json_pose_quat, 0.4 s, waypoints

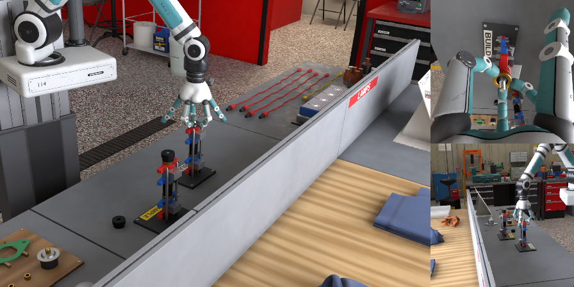R 456 313 1015, 0 0 -100, 84 -55 0, 27, tips 0 -22 132, 100 -32 140, 13 17 132, -12 18 132, -97 -31 142. Camera 1576 -612 1670, -66 60 -44, 65 75 5
{"arm": {"position": [0.456, 0.313, 1.015], "rotation": [0.000, 0.880, 0.476, 0.000], "gripper": 0.027, "thumb": [0.000, -0.022, 0.132], "index": [0.100, -0.032, 0.140], "middle": [0.013, 0.017, 0.132], "ring": [-0.012, 0.018, 0.132], "little": [-0.097, -0.031, 0.142]}}

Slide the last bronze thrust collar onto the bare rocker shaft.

{"arm": {"position": [0.457, 0.313, 1.011], "gripper": 0.024, "thumb": [0.000, -0.020, 0.131], "middle": [0.012, 0.016, 0.132], "ring": [-0.012, 0.017, 0.132], "little": [-0.099, -0.032, 0.141]}}
